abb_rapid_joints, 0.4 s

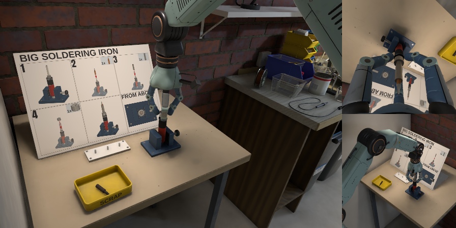R joints -6 36 84 -2 53 -90, 551 60 126, -1 -1 -100, -12 99 -1, 28, tips 0 -22 146, 19 11 146, -19 11 147. Torso joints 271. Base. Camera -31 351 491, 76 -42 -49, -43 -90 9
MoveAbsJ [-6.2,35.8,84.0,-1.5,52.7,-90.0], vmax, fine, tool0;
g_MoveTo 28.3;
Set_thumb [0.0,-21.9,146.2];
Set_index [19.3,11.4,146.3];
Set_middle [-19.4,10.7,146.9];
Set_torso [271.2];
Set_base [0.0,0.0,0.0];

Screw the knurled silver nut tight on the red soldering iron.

MoveAbsJ [-6.2,35.5,84.6,-1.4,51.8,-142.0], vmax, fine, tool0;
g_MoveTo 28.5;
Set_thumb [0.0,-21.5,146.2];
Set_index [19.3,11.5,146.2];
Set_middle [-19.5,10.7,146.8];
Set_base [-0.1,0.0,0.0];
